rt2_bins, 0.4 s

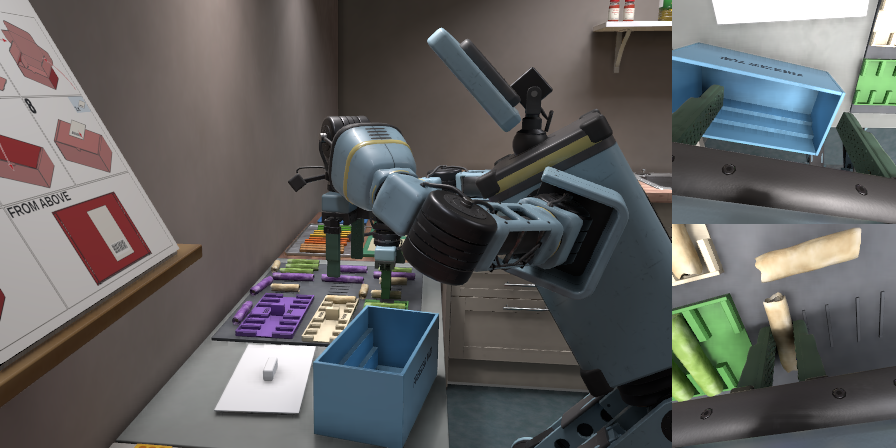R 455 -100 29, 0 0 -100, 18 -98 0, 19. L 401 357 230, 0 0 -100, 0 -100 0, 110. Base. Camera 53 1369 519, 33 -92 -21, -94 -34 0

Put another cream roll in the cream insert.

0 139 148 159 128 128 128 211 128 128 128 128 128 128 0 128 128 128
